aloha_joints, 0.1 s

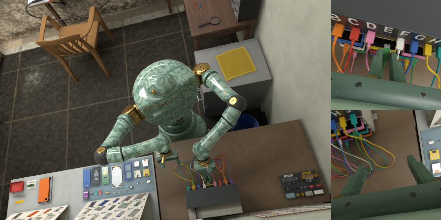R joints 141 44 -109 130 -115 102 -110, 436 -191 266, 35 -13 -93, -35 -94 -1, 80. L joints 121 8 -112 93 -128 64 -121, 593 -55 196, 60 -23 -77, -36 -93 0, 14. Torso joints 262. Base. Camera 727 -106 1577, -41 3 -91, 48 86 -18
[2.116, 0.137, -1.949, 1.627, -2.242, 1.121, -2.113, 0.13, 2.465, 0.771, -1.903, 2.262, -2.006, 1.778, -1.916, 0.73, 0.262, 0.000, 0.000, 0.000]

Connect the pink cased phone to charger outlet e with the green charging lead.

[2.112, 0.137, -1.951, 1.625, -2.247, 1.117, -2.111, 0.00, 2.464, 0.777, -1.903, 2.258, -1.995, 1.780, -1.929, 0.73, 0.262, 0.000, 0.000, 0.000]
